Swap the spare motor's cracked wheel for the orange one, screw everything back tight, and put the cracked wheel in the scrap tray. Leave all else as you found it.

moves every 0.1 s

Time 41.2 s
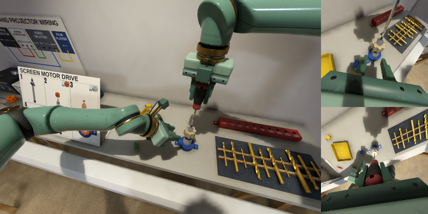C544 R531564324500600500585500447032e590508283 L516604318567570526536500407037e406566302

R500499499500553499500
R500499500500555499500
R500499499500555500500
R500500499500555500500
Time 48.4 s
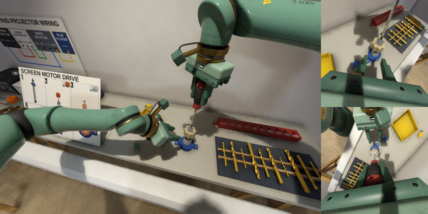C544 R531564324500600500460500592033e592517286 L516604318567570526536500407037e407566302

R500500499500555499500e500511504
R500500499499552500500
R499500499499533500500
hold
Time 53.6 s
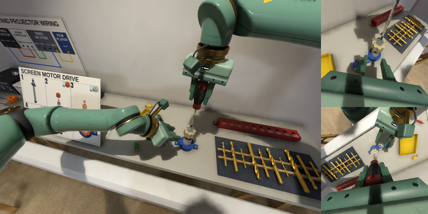C544 R530564324500600500420500559033e592515285 L516604318567570526536500407037e406566302

R499499500500554499500
R500500499500555499500
R500499499500556499500
R500499500500555500500
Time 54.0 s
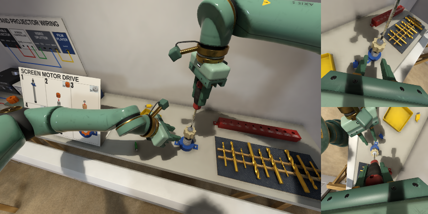C544 R530564324500600500490500599033e592517286 L516605318567570526536500407037e406566302

R499500500500551500500
R500500500499532500500
R500499500500512500500
R500499499
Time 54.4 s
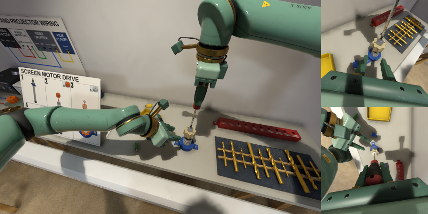C544 R530564324500600500529500596033e592519287 L516605318567570526536500407037e406566302

hold
R500500499500500500500
R500504499499506500500
R501507499500507499500
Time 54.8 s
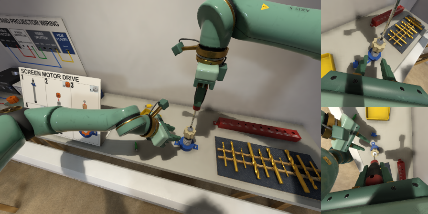C544 R530565324500600500534500594033e592520287 L516605318567570526536500407037e406566302

R501505500500486500500
R501503499500461500500
R500503499500449500500
R500503499500446500500
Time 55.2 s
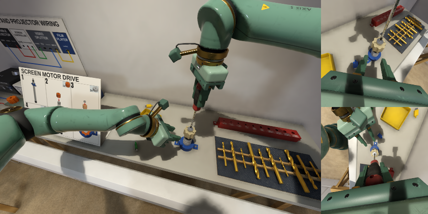C544 R531566324500600500478500598033e592519287 L516605318567570526536500407037e407566302

R500503500500446500500
R501503500500446500500
R501503500500445500500
R501503500500446500500
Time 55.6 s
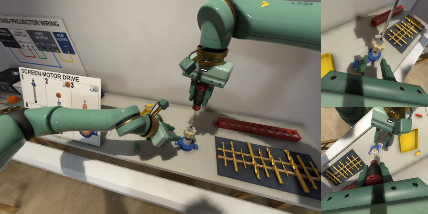C544 R531566324500600500415500552033e592516286 L516605318567570526536500407037e407566303

R501503500500446500500
R501503500501446500500
R501503500501446501500
R501503500500445501500
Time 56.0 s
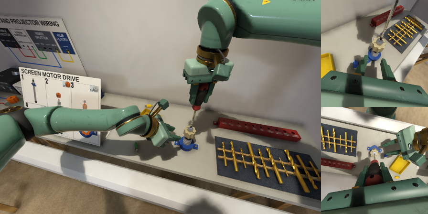C544 R531565324500600500403500475033e592513285 L516605318567570526536500407037e407566303

R500503500500446500500
R500503500501446500500
R500503500501446501500
R500503501500445501500
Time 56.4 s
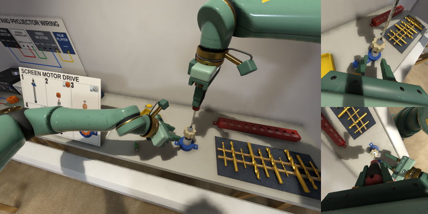C544 R531565324500600500451500413033e591511284 L516604318567570526536500407037e406566303

R500503501500446501500
R500503500500446501500
R500503500500446501500
R499503500500445501500
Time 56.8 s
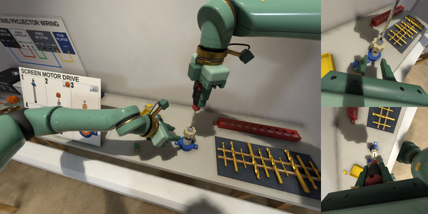C544 R531565324500600500528500404033e591509284 L516605318567570526536500407037e407566303

R499503500500446501500
R499503500500446501500
R499503499500445501500
R500503499500450501500
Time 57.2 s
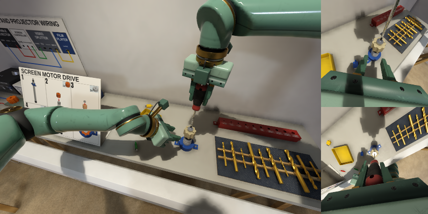C544 R531565324500600501588500453033e590508283 L516605318567570526536500407037e407566302

R500499499500474501500
R500495500499503500500
R499494500499530500500
R499497499500547499500
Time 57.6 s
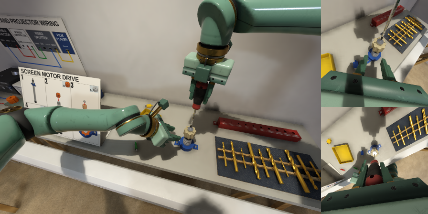C544 R531564324500600500579500439032e590507283 L516604318567570526536500407037e407566302

R500499499500554499500
R501499499500554499500
R501500499500555499500
R500500499500555499500
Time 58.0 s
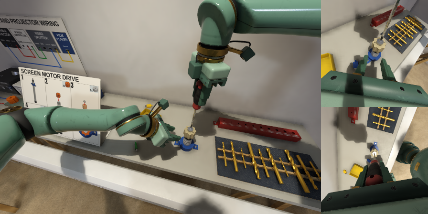C544 R531564324500600500509499400032e590508283 L516604318567570526536500407037e406566302

R500499499500555499500
R500499500500556499500
R500500499500556499500
R500500499501555499500
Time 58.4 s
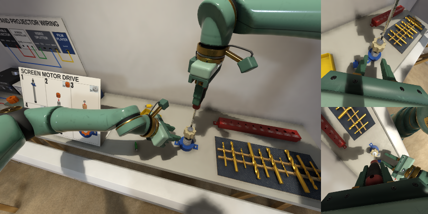C544 R531564324500600500432500426032e591510284 L516605318567570526536500407037e406566302

R500499499501555499500
R500499499500555500500
R500500499500556500500e502509503
R500500500500556499500
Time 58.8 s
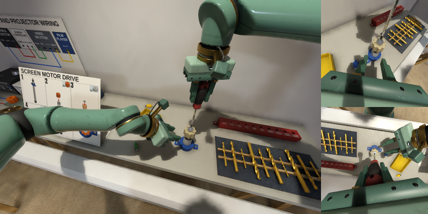C544 R531564324500600500400500501032e592512284 L516604318567570526536500407037e406566302

R499499500499555499500
R499499499500555499500
R500500499500556499500
R500500499500555500500
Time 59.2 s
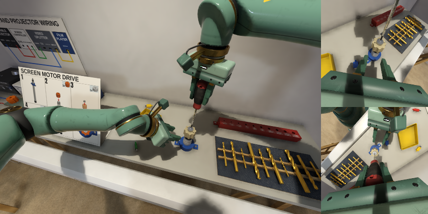C544 R531564324500600500433500575032e592514285 L516604318567570526536500407037e406566302

R500499500500555500500
R500500500499556499500
R499499499499555499500
R499499499500551499500
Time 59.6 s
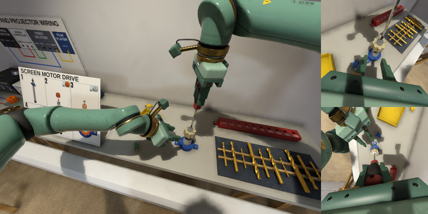C544 R531564324500600500500500600032e592517286 L516604318567570526536500407037e406566302

R500500499500532500500
R500500499500511500500
hold
hold
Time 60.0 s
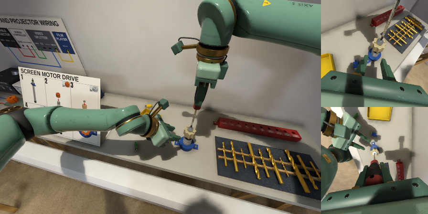C544 R530564324500600500528500596033e592518286 L516604318567570526536500407037e406566302

R500499500500500500500
hold
R500501499500504500500
R500505499500510500500
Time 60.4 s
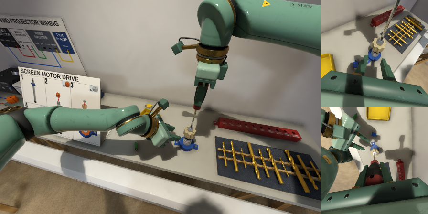C544 R530564324500600500531500595032e592518286 L516604318567570526536500407037e406566302

R500506499500498500500
R500503499500472500500
R500503499500453500500
R500503499500446500500
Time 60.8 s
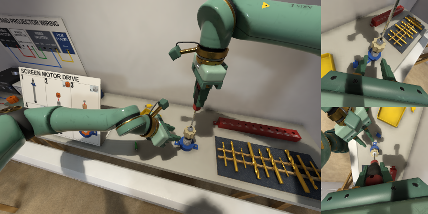C544 R530565324500600500489500599032e592518286 L516604318567570526536500407037e407566303

R500503500500446500500
R500503500500446500500
R501503500500446501500
R501503499500445501500
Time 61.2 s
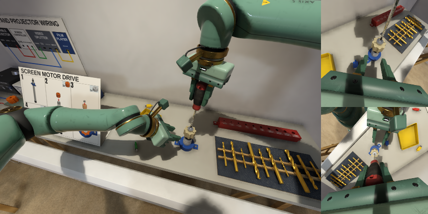C544 R531565324500600500421500561032e592515285 L516604318567570526536500407037e407566303

R501503500500446501500
R500503500500446500500
R500503500500446500500
R501503500501445501500
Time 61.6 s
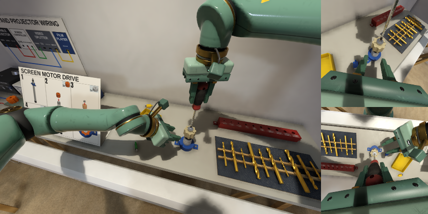C544 R531565324500600500401500485033e591512285 L516604318567570526536500407037e407566303

R501503500501446501500
R500503500500446501500
R500503501500446500500
R500503500500446501500
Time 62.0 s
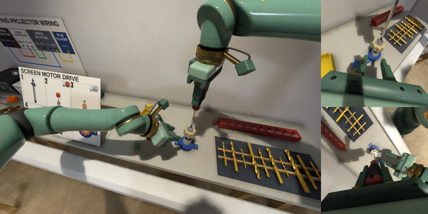C544 R531565324500600500442500419033e591510284 L516604318567570526536500407037e407566302

R500503500500446501500
R500503500500446501500
R500503500500445501500
R500503500500445501500
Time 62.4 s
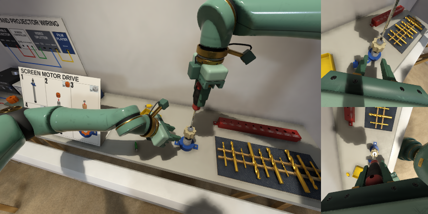C544 R531565324500600500519500402033e591509283 L516604318567570526536500407037e407566302

R500503500500446501500
R499503500500446501500
R499503500500445501500
R499503500500445501500
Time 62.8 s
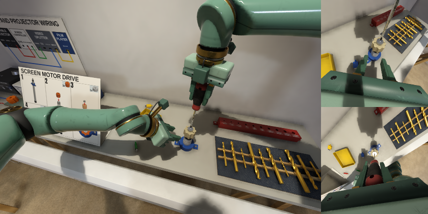C544 R531565324500600500584500445032e590508283 L516604318567570526536500407037e407566303

R499503500500458501500
R500503499500479500500
hold
hold
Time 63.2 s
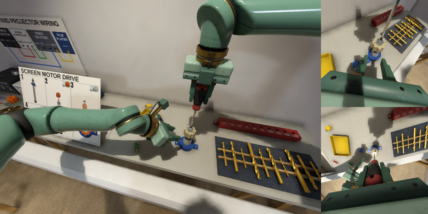C544 R531565324500600500596500471032e590507283 L516604318567570526536500407037e407566303

R500503500
R500497500
R500487500
R507480493500503500500
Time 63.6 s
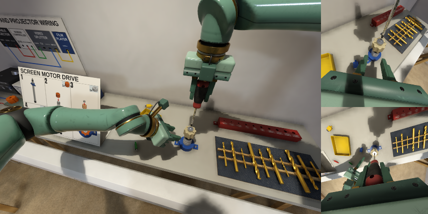C544 R531562324500600500596500470032e589506282 L516604318567570526536500407037e406566302

R520481481500508500500
R530486473500512500500 L504494500499500503500
R535492471500514500500 L511484502496499509500
R536496470499514500500 L517480504494499514500
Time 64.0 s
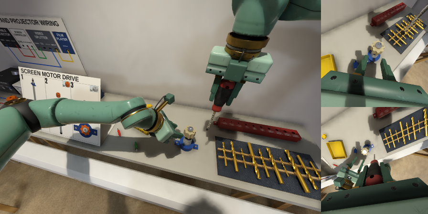C544 R544557313500600501589501454032e602503273 L519600319560576524537500407037e411562306

R536498470499514500500 L523484505493499516500
R535499469499514499500 L526491506493499516500
R535500468499514499500 L528498506493499516500
R527500476499511500500 L521501504495499512500
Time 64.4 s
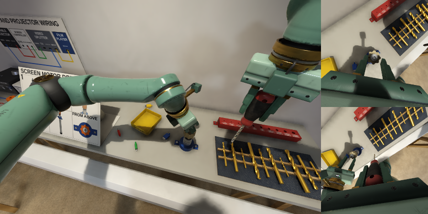C544 R558557300500600501577501437032e616506260 L530597322540590517539500408037e432550313

R514500488 L510500502498499506500
hold
L498500500
hold
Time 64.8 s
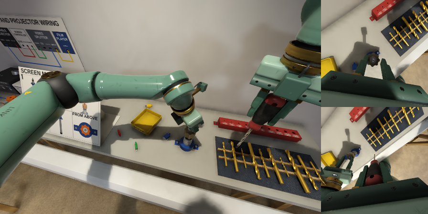C544 R560557298500600500576500435032e619507256 L531597322537591516539500408037e438548314

hold
hold
L500500499
hold
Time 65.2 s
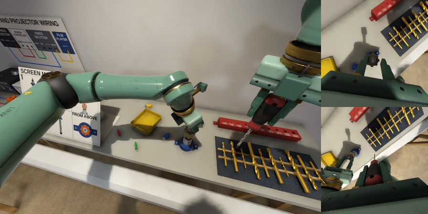C544 R560557298500600500576500435032e619507256 L531598322538591516539500408037e438548314

L500499498
hold
hold
L499507502
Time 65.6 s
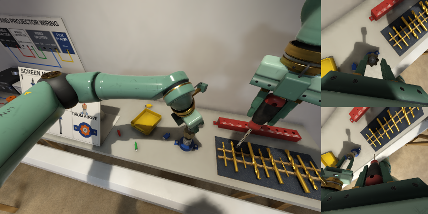C544 R560557298500600500576500435032e619507256 L531598322538591516539500408037e438548314

L499513504
L500511503
L500506501
hold
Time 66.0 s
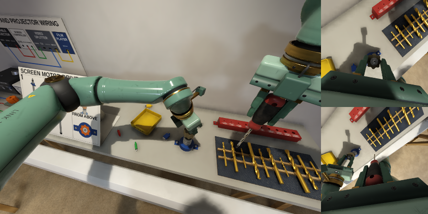C544 R560557298500600500576500435032e619507256 L531602323537591516539500408037e438550314

hold
L500499499500500500463
hold
hold
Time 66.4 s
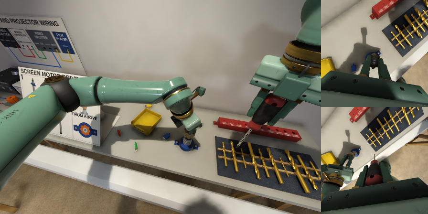C544 R560557298500600500576500435032e619507256 L531602323537591516539500408021e438550314

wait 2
L499496500
L499492500
L500486499
L499482501
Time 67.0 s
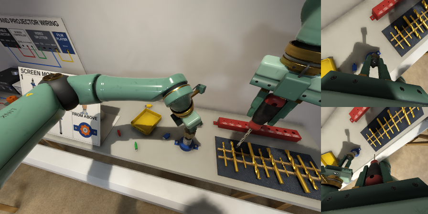C544 R560557298500600500576500435032e619507256 L531599323538591516539500408021e438548314

L493489515500497500500
L487500530500493500500
L484511537500491500500
L484519537500491500500
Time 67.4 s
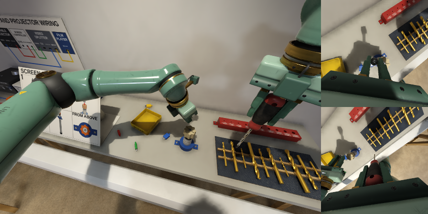C544 R560557298500600500576500435032e619507256 L527598333536591519547500412021e435548314

L485524534500491500500
L486528530501491500500
L487532527501491500500
L489536523500492500500
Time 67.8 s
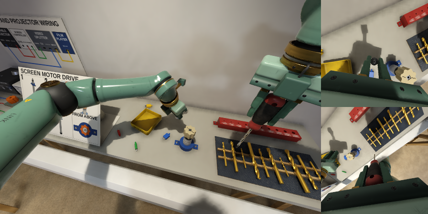C544 R560557298500600500576500435032e619507256 L521610347533591524558500419021e433554313

L493539516500492500500
L495540510501492500500
L498530504501495500500
L500520500
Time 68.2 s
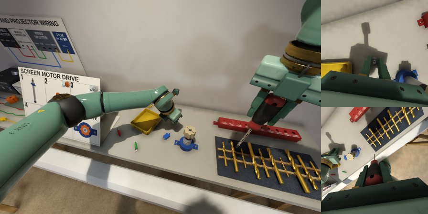C544 R560557298500600500576500435032e619507256 L518625352531591526565500424021e435563311

L500512499
L500508499
L500506500
L500505500
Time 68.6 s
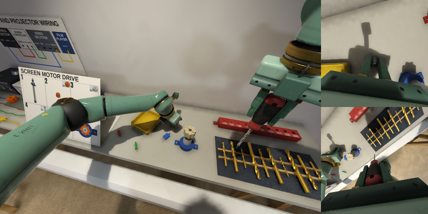C544 R560557298500600500576500435032e619507256 L519630352530591527566500425021e436566310

L500503499
hold
hold
L500502499499500500517
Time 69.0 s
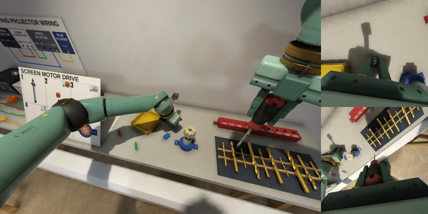C544 R560557298500600500576500435032e619507257 L519631353531591527566500425021e436566310

hold
hold
L500499499
L500497499
L500485500
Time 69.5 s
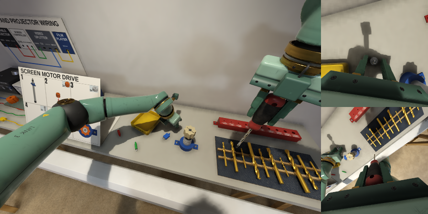C544 R560557298500600500576500435032e619507256 L519631352530591527566500425038e436566310

L501470499501500500524
L502459493500502500500
L505455486500506500500
L510456477500507501500
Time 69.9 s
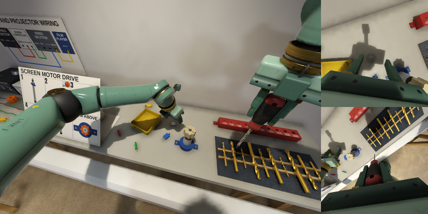C544 R560557298500600500576500435032e619507256 L520615350532591526563500422062e434557312

L514461469499507501500
L517467462499507501500
L519474458499507500500
L520484456499507500500
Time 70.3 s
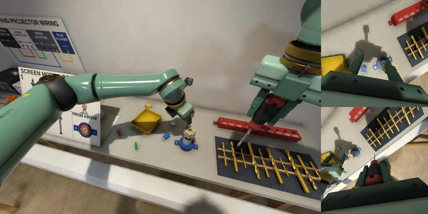C544 R560557298500600500576500435032e619507256 L526601335533592522555500417062e436549314

L519491458499507501500
L511496474
L504499490500502500500
hold
